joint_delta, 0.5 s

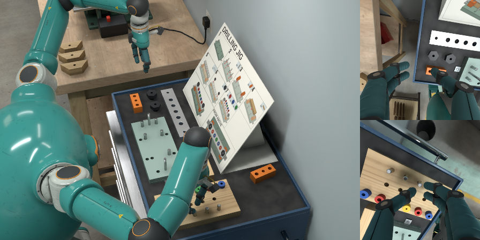R joints 106 96 -68 121 -69 100 27, 381 -323 67, -7 -7 -100, -91 -41 9, 14, tips 0 -16 146, 12 16 146, -12 15 147. L joints 131 86 -88 110 -64 96 -38, 434 269 127, 1 0 -100, 0 -100 0, 43, tips 0 31 145, 12 -29 147, -12 -29 147. Torso joints 430. Base. Camera 9 -1226 1313, 25 68 -69, 93 -36 -2

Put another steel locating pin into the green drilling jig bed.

R487499495508488486504501t500500500i500500500m500500499 L500500500500500500500501t500501500i500500500m500500500 B500500500
